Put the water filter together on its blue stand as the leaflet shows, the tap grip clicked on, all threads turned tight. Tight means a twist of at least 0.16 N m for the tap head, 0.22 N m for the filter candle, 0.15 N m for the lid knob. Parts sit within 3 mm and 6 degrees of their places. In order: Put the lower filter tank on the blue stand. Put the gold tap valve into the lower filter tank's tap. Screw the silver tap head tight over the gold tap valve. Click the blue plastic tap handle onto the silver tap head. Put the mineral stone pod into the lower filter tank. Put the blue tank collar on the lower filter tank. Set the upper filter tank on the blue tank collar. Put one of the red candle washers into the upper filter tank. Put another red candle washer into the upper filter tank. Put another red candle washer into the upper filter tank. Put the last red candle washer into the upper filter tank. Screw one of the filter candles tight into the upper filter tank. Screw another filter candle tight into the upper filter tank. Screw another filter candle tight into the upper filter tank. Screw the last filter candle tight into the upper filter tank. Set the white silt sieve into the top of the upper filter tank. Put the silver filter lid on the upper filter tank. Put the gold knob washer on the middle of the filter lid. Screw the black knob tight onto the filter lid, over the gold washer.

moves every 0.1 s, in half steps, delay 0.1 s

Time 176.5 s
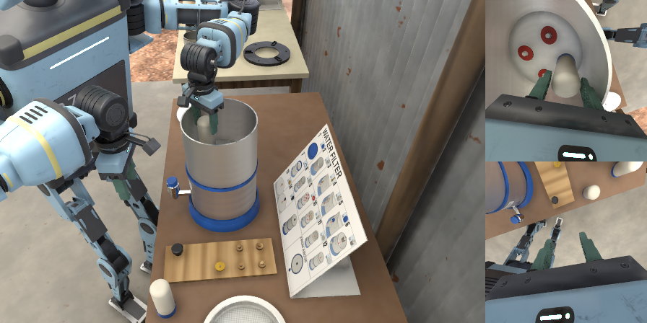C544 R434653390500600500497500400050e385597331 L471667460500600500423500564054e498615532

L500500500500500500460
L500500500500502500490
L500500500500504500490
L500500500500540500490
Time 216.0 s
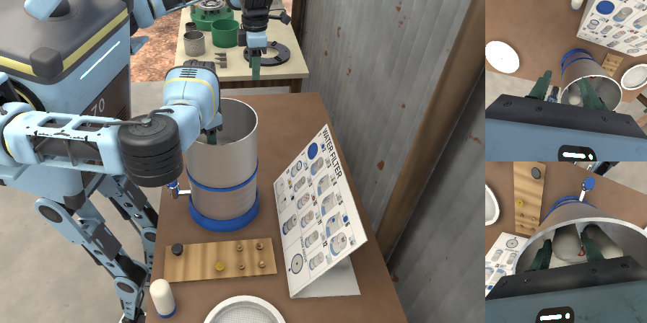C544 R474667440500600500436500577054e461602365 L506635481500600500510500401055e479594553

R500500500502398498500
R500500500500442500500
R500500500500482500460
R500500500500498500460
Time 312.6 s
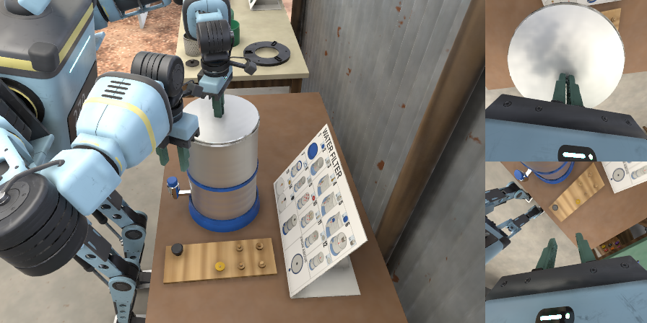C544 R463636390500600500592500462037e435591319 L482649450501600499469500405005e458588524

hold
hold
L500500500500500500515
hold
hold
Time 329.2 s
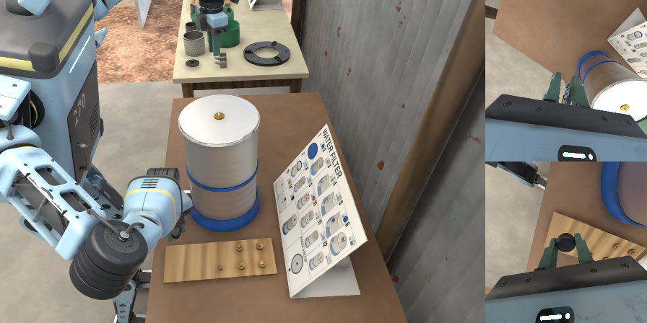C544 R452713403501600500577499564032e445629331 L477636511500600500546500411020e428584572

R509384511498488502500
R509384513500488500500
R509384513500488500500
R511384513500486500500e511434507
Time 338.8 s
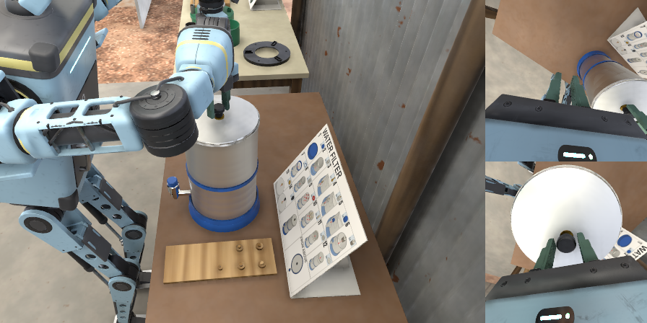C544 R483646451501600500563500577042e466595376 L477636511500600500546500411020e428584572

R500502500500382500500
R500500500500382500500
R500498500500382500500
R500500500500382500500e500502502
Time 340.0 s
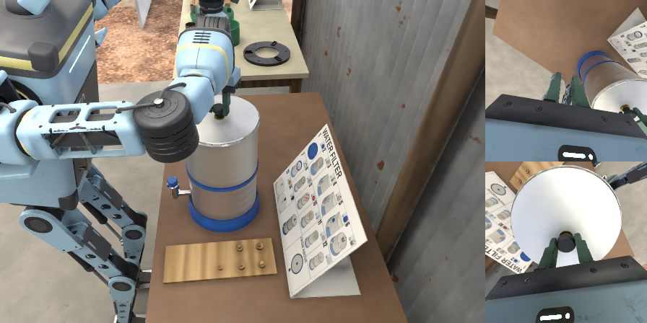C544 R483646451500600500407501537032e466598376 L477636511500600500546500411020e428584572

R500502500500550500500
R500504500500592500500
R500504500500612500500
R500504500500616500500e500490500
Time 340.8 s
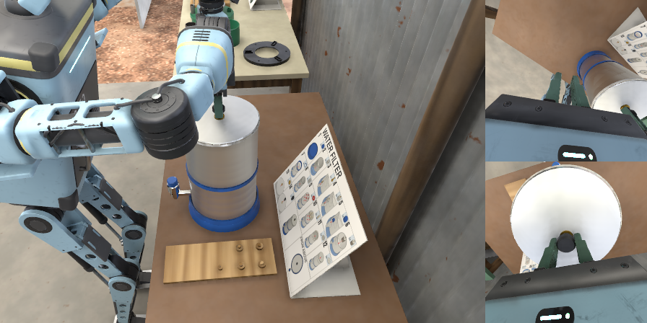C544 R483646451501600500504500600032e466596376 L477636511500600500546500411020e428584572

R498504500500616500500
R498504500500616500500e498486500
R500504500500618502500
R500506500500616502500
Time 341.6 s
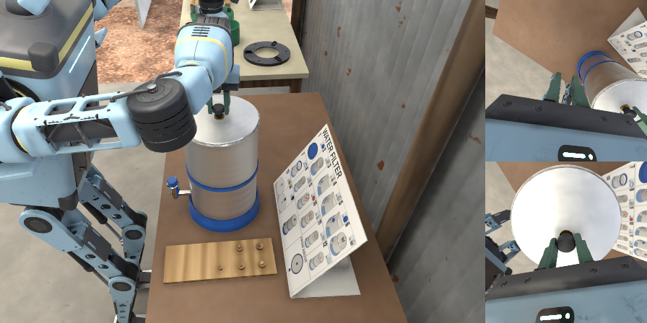C544 R483646451501600500599499489032e465592376 L477636511500600500546500411020e428584572

R500506500500616502500
R500506500500616502500
R500506500500616502500
R500506500500616502500
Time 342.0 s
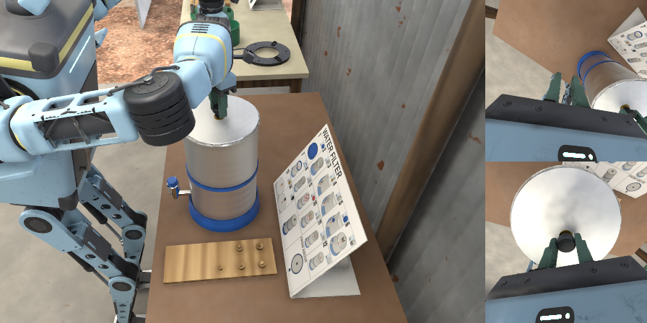C544 R483646451501600500546499411032e465589376 L477636511500600500546500411020e428584572

R498506500500616502500
R500506500500616500500
R500506500500616500500e494480502
R500506500500618500500
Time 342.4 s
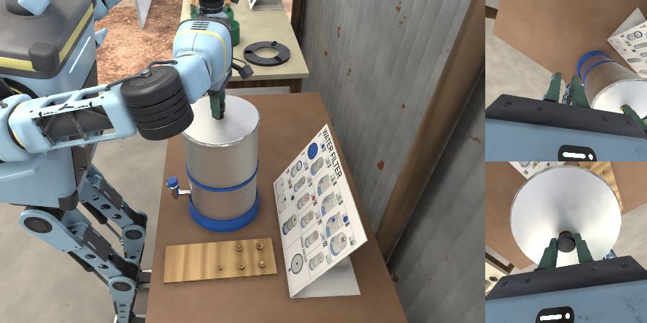C544 R483646451501600499472500404032e464586376 L477636511500600500546500411020e428584572

R500506500500618500500
R500506500500608500500
R500506500500568500500
R500506500500524500500
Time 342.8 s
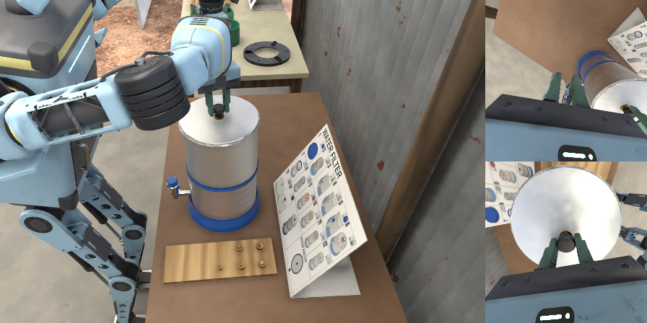C544 R483646451501600500405501468032e463581377 L477636511500600500546500411020e428584572

hold
hold
R500506500500500500510
hold
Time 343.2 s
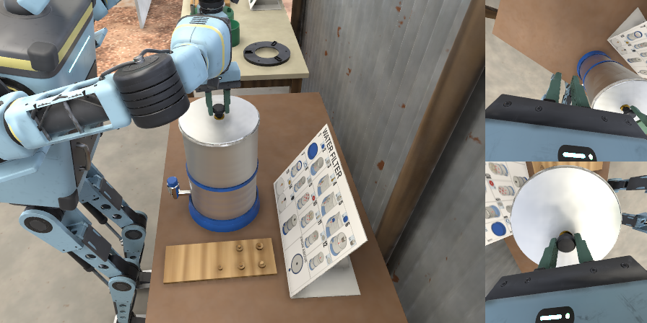C544 R483646451501600500402501479032e463581377 L477636511500600500546500411020e428584572

hold
hold
R500500500500472500500
R500500500500426500500
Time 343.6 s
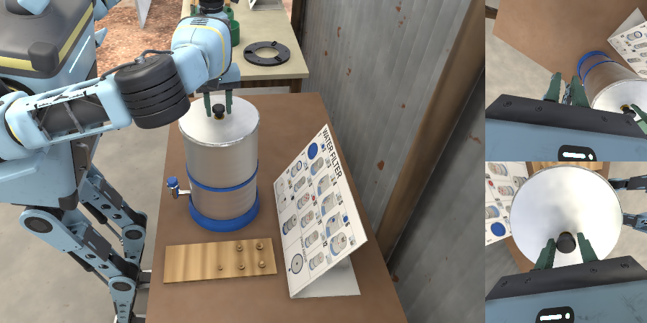C544 R483646451501600500402501479042e463581377 L477636511500600500546500411020e428584572

R500500500500396500500
R500500500502386500500
R500500500500384500500
R500500500500384500500e504512502
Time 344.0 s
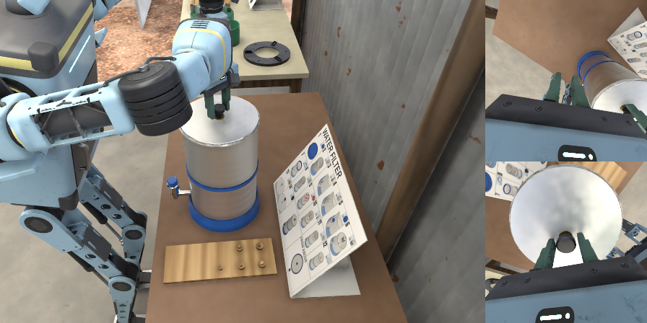C544 R483646451501600500437500422042e464585376 L477636511500600500546500411020e428584572

R500500500500384500500
R500500500500384500500
R500500500500382500500
R500500500500384500500
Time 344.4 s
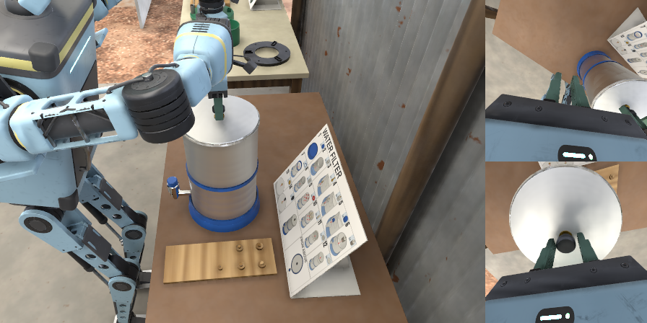C544 R483646451501600500509499400042e465588376 L477636511500600500546500411020e428584572

R500500500500384500500
R500498500502382500500e502508498
R500500500500384500500
R500500500500386500500
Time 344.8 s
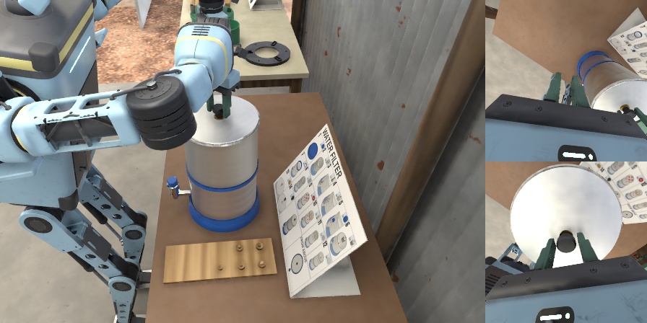C544 R483646451501600500588499453042e465591376 L477636511500600500546500411020e428584572

R500500500500384500500
R500500500500384500500
R500500500500384502500
R500500500500384500500
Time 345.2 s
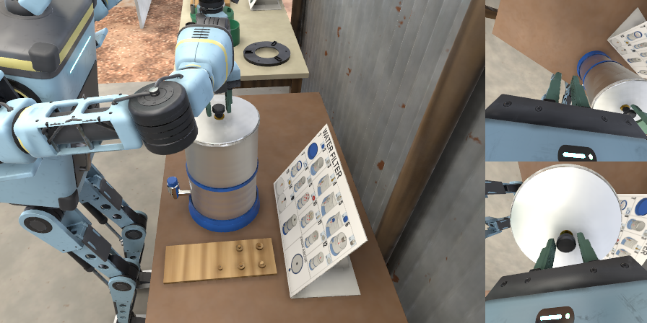C544 R483646451501600500593499537042e466594376 L477636511500600500546500411020e428584572

R500500500500384500500e500504500
R500500500500384500500
R500500500500384500500
R500502500500384500500
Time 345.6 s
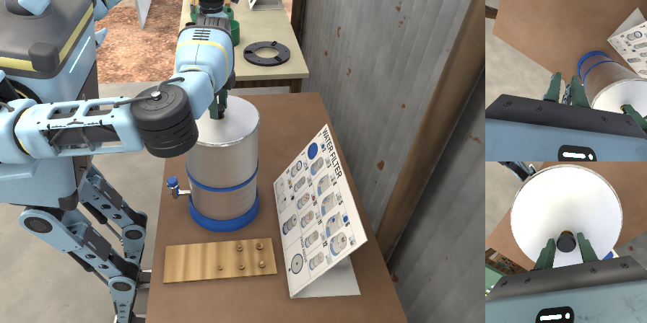C544 R483646451501600500531500595042e466595376 L477636511500600500546500411020e428584572

R500500500500384500500
R500498500500384500500
R500500500500382500500
R500500500500384500500e500502500
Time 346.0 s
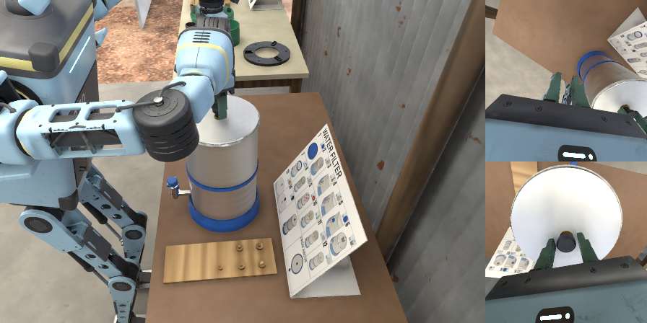C544 R483646451501600500457501590042e466598376 L477636511500600500546500411020e428584572

R500500500500410500500
R500500500500456500500
R500500500500490500460
R500500500500500500460
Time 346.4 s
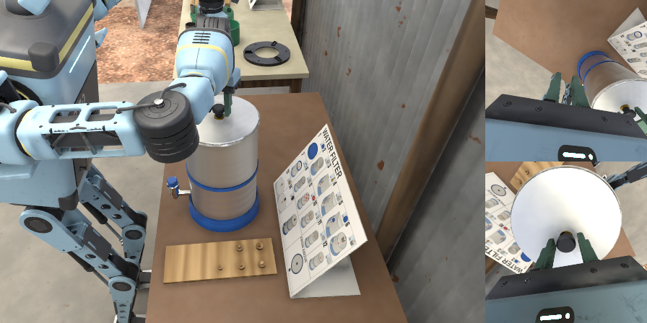C544 R483646451501600500407501537042e466598376 L477636511500600500546500411020e428584572

R500500500500500500463
hold
R500502500500526500500
R500504500500574500500
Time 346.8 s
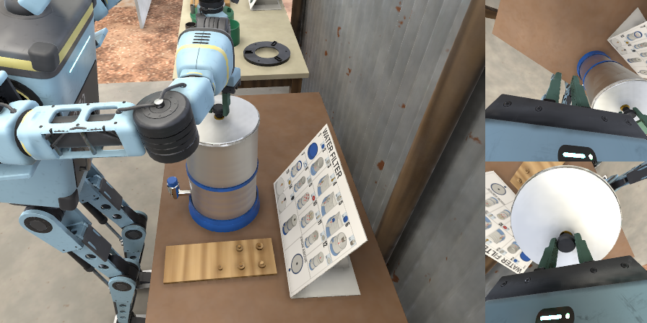C544 R483646451501600500407501537032e466598376 L477636511500600500546500411020e428584572

R500504500500606500500
R500504500500616500500
R500504500500616500500e498490500
R500504500500616500500
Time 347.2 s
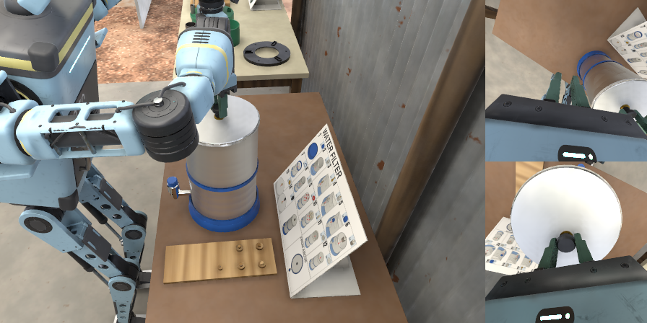C544 R483646451501600500451501587032e466598376 L477636511500600500546500411020e428584572

R500504500500616502500
R500504500500616502500
R500504500500618500500
R500504500500618500500
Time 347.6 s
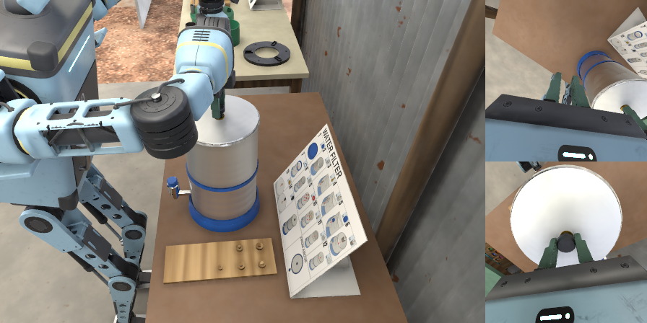C544 R483646451501600500535500593032e466596376 L477636511500600500546500411020e428584572

R500504500500616500500e500488500
R500504500500616500500
R500504500500616502500
R500504500500616502500
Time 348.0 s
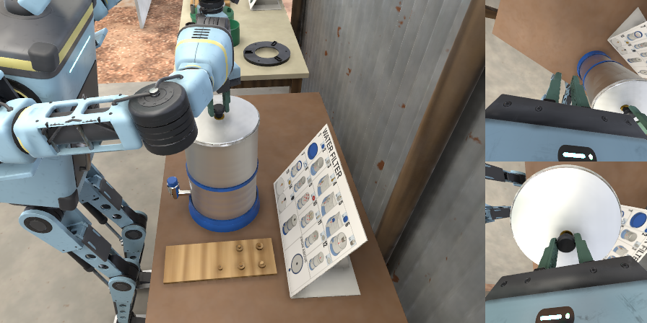C544 R483646451501600500595499532032e466593376 L477636511500600500546500411020e429585572

R500506500500616500500
R500506500500618502500e496486500
R500506500500618502500
R498506500500616502500
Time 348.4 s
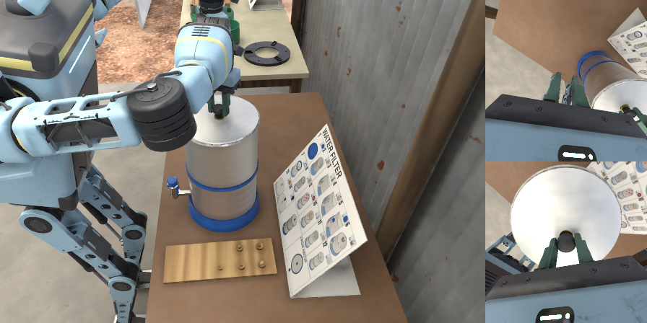C544 R483646451501600500585499448032e465591376 L477636511500600500546500411020e428584572

R498506500500614502500
R498506500500616502500
R498506500500616502500
R498506500500616502500
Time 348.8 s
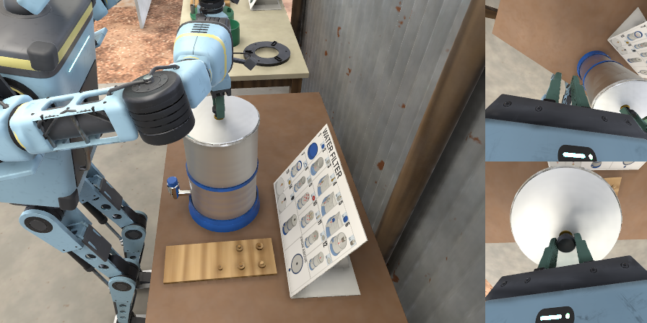C544 R483646451501600500515499401032e465588376 L477636511500600500546500411020e428584572

R498506500500616500500e496482502
R498506500500616500500
R498506500500616502500
R498506500500616500500
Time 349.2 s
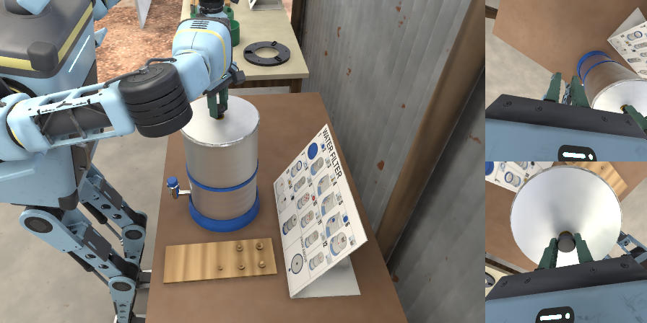C544 R483646451501600500434500425032e464585377 L477636511500600500546500411020e428584572

R500506500500590500500
R500506500500544500500
hold
hold
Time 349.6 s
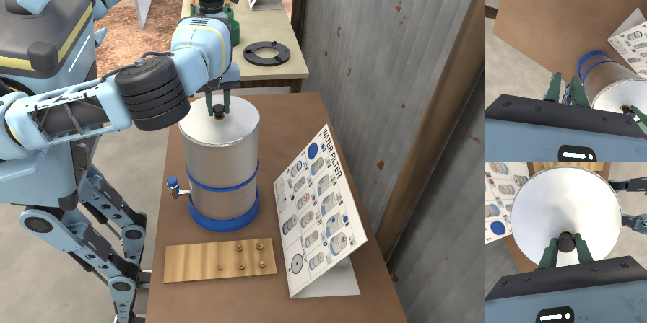C544 R483646451501600500402501479032e463582377 L477636511500600500546500411020e428584572

R500506500500498500510
hold
hold
hold
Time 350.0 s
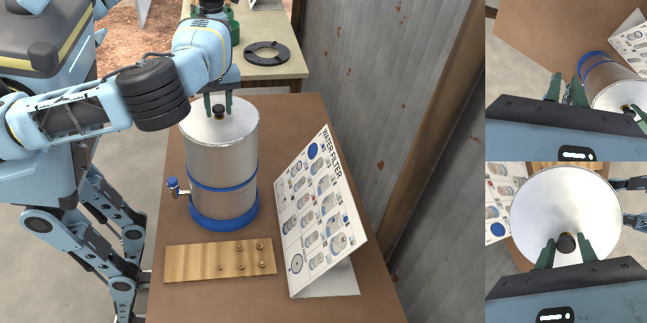C544 R483647451501600500402500479042e463583377 L477636511500600500546500411020e428584572

R500498500500492500500
R500500500500452500500
R500500500500408500500
R500500500500388502500
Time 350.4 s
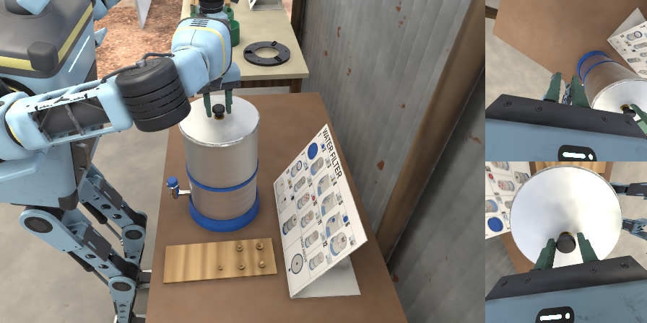C544 R483646451501600500404501472042e463583377 L477636511500600500546500411020e428584572

R500500500500384500500e504512498
R500500500502382500500
R498500500500382500500
R500500500500384500500
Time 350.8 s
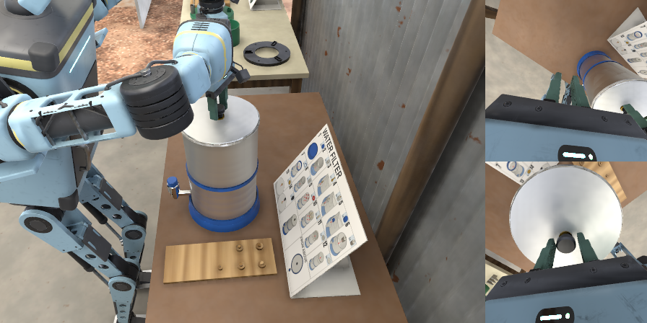C544 R483646451500600500467500406042e464586376 L477636511500600500546500411020e428584572

R500500502500386500500
R500500500500386500500
R500500500502384500500
R500500500502382500500e502508498
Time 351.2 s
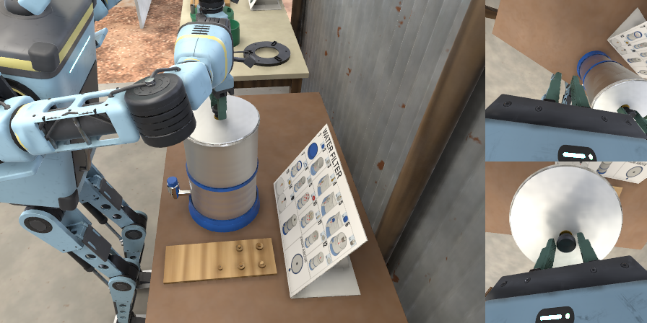C544 R483646451501600499550499414042e465590376 L477636511500600500546500411020e428584572

R500502500500384500500
R500500500500384500500
R500500500500384500500
R500500500500384500500
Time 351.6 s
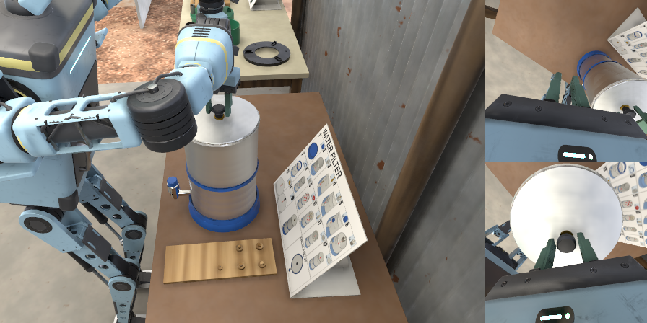C544 R483646451500600500599500484042e466593376 L477636511500600500546500411020e428584572

R500500500500384500500
R500500500500384500500
R500500500500384500500e500504500
R500500500500384500500
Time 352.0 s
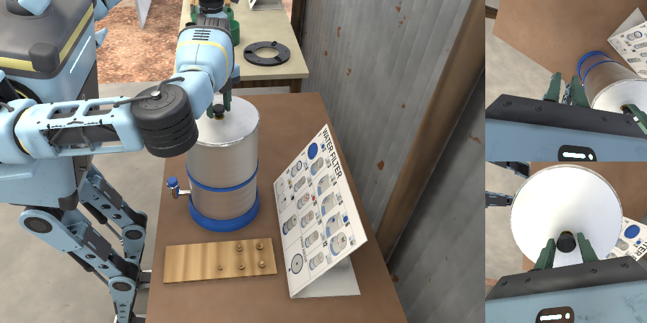C544 R483646451501600499575500566042e466595376 L477636511500600500546500411020e428584572

R500500500500384500500
R500500500500384502500
R500500500500384500500
R500500500500384500500
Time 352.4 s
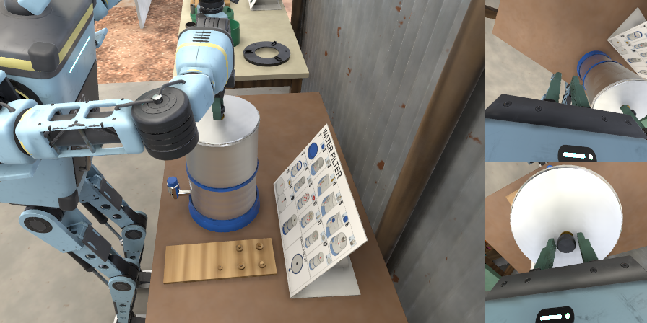C544 R483646451500600499497501600042e466597376 L477636511500600500546500411020e428584572

R500500500500384500500
R500500500500384500500e500502500
R500500500500390500500
R500498500500432500500
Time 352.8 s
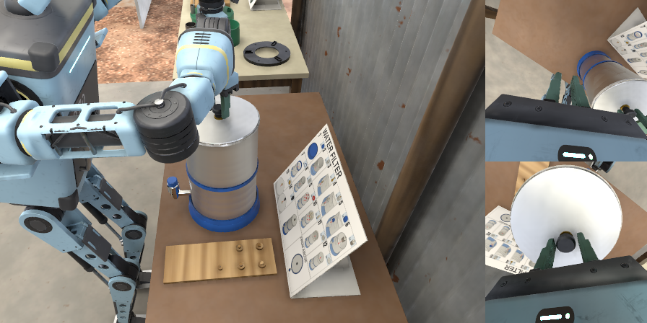C544 R483646451501600499422501562042e466598376 L477636511500600500546500411020e428584572

R500500500500476500460
R500500500500498500460
R500500500500500500465
hold
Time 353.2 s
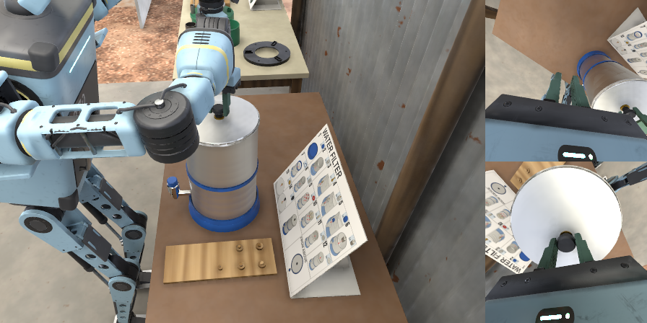C544 R483646451501600499407501536033e466599376 L477636511500600500546500411020e428584572

R500500500500508500500
R500502500500550500500
R500504500500592500500
R500504500500612500500
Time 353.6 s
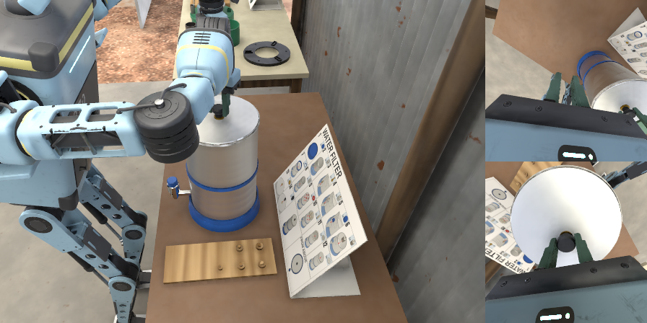C544 R483646451501600499413501550032e466598376 L477636511500600500546500411020e428584572

R500504500500616500500
R500504500500616500500e498490498
R500504500500616500500
R500504500500616500500
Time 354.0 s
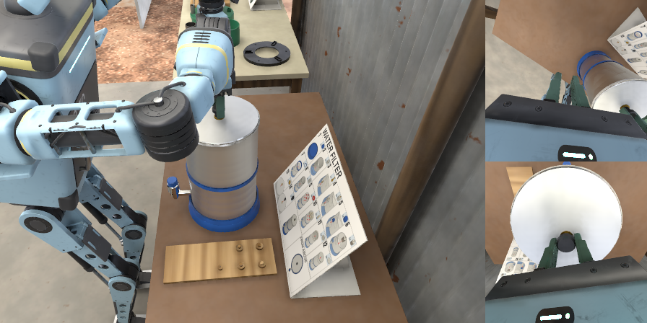C544 R483646451501600500481500598032e466597376 L477636511500600500546500411020e428584572

R500504500500616500500
R500504500500618500500
R500504500500616500500e500488500
R500504500500616500500
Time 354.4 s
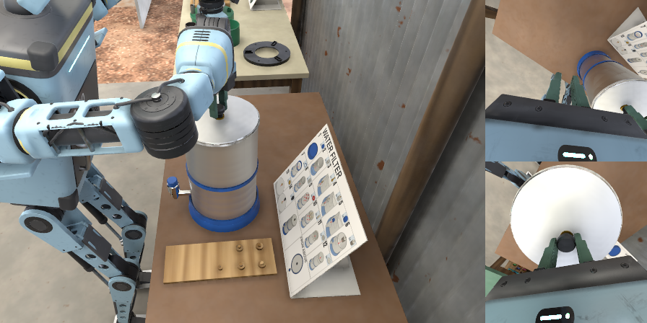C544 R483646451501600500563500578032e466596376 L477636511500600500546500411020e428584572

R500506500500616500500
R500506500500616500500
R500506500500616500500
R500506500500616502500
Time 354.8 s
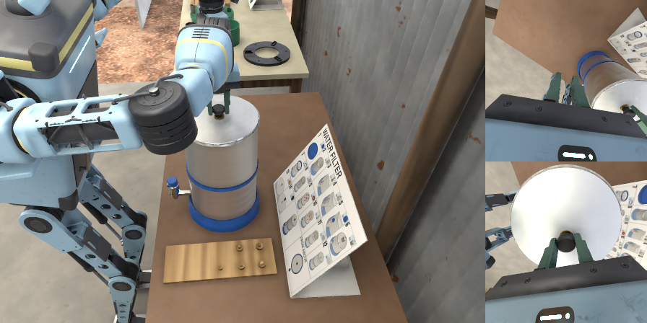C544 R483646451501600500600499502032e466593376 L477636511500600500546500411020e428584572

R500506500500616502500e498486500
R500506500500618500500
R500506500500616502500
R500506500500616502500
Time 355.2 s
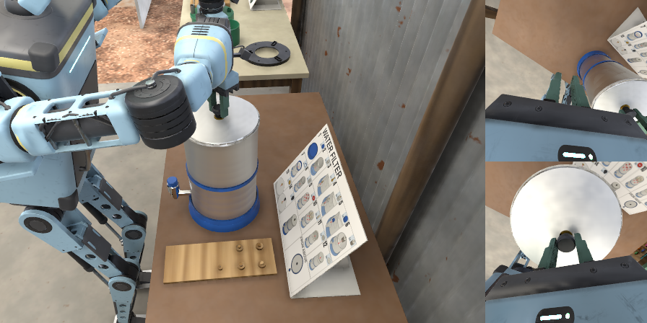C544 R483646451501600500565499424032e465590376 L477636511500600500546500411020e428584572

R500506500500616502500
R500506500500616502500
R500506500500616502500
R500506500500616502500
